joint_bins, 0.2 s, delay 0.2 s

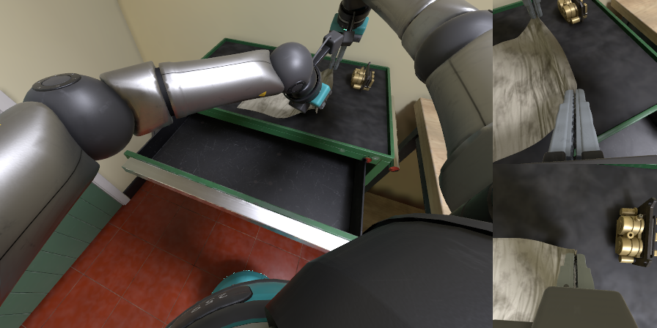R joints 80 53 -64 48 -119 84 -141, 526 -514 1027, 22 -25 -94, -73 -69 1, 2. L joints 81 -16 -92 75 -122 45 34, 379 -353 1028, 28 -69 -67, -92 -39 1, 2. Torso joints 290. Camera 77 -28 1329, 54 -22 -81, -38 -92 0

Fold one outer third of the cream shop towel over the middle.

129 123 122 134 120 130 130 13 122 140 134 132 138 121 125 0 128
